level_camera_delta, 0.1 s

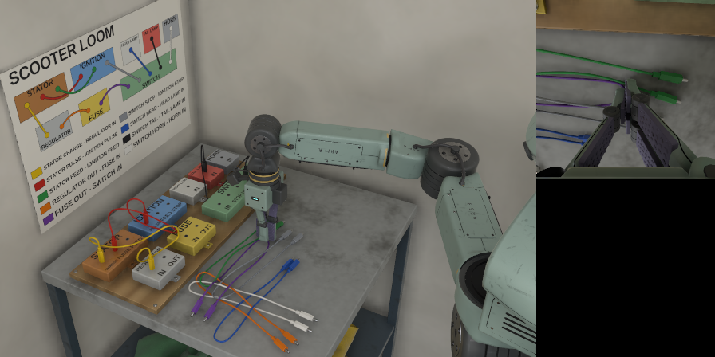R -15 871 1088, 0 100 0, 45 0 89, 0. Base. Camera 892, -1 56 83, 100 1 0

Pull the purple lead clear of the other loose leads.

R500500500500500500515 B500500500
